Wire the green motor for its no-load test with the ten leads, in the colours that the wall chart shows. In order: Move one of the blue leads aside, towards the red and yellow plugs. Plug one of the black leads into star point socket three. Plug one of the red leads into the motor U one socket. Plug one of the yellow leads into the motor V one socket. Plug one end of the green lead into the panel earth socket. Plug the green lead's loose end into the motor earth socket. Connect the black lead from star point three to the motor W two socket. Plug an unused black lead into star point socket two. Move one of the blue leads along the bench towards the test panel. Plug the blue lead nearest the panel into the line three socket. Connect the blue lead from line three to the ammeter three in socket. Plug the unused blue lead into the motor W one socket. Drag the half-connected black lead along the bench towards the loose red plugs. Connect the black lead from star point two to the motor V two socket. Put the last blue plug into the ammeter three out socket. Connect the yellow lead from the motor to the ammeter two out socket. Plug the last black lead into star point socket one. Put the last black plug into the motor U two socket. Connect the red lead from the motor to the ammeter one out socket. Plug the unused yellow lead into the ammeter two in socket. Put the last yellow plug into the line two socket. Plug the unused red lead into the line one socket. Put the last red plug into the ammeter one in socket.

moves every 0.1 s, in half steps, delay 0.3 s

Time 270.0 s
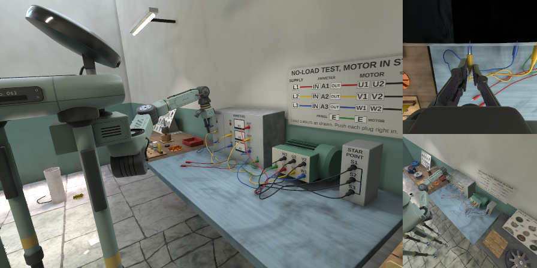C513 R504569572514599508552500414011e424530516

R517500512
R515502509
hold
hold
R502500501
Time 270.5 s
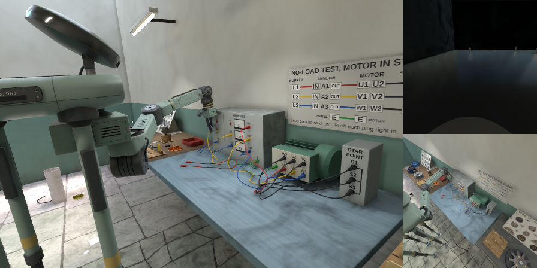C513 R507569574513599508552500415011e430531516

R498500499e483492498
R495500497
hold
hold
R498500499498502500515
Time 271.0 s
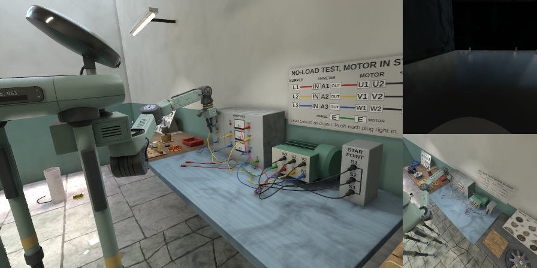C513 R507569574514599509552500415011e429530516

hold
R498500499500500500500
hold
R498496499
R490482494
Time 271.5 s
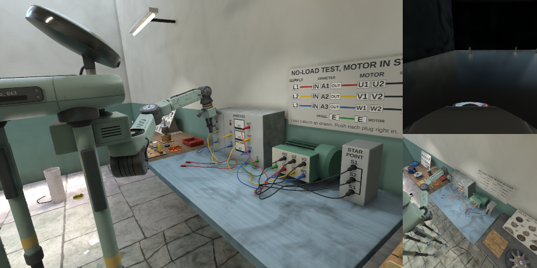C513 R507569574514599508552500414022e428530516

R480468486500498500500
R468460477500488500500
R460464471499478502500
R462484472499464502500e455474486
R469508473498452500500e457492494
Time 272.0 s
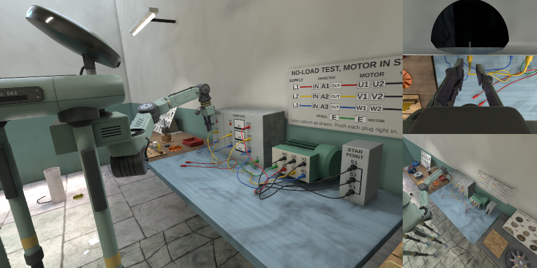C513 R505566573514599509552500415026e426528515

R471520472498446500500e461510499
R473522474498444500500e467506498
R473520474498444500500e471494493
R471520472496444501500e473494492
R471522472496444501500e478514501
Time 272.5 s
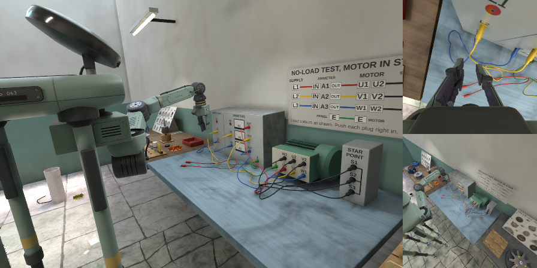C513 R495563565510599513579500439026e413525513

R473520474498444500500e476516502
R473522474498444500500e479504497
R473520474498446500500e480494493
R471520476498446500500e479492491
R473520476496446501500e481492490
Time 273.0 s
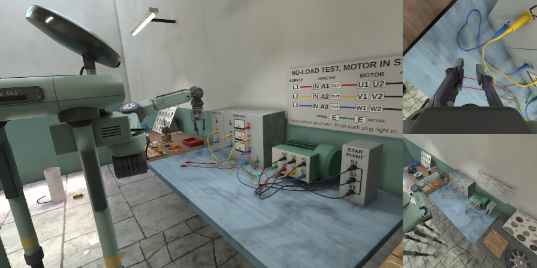C513 R487570557501599515600500493026e406526512

R473520474496446499500e481492490
R473520474498446499500e479492491
R471522474498444500500e479510497
R471522474498444500500e478524503
R471522476498444499500
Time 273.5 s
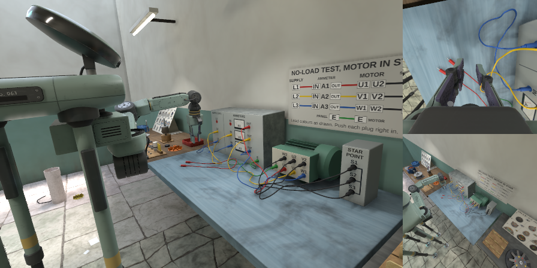C513 R479575550495599511590500543026e400524509

R473518476500446498500
R473518476500448500500
R476518479498456500500
R478524487498464499500
R480530493500476498500e482504492
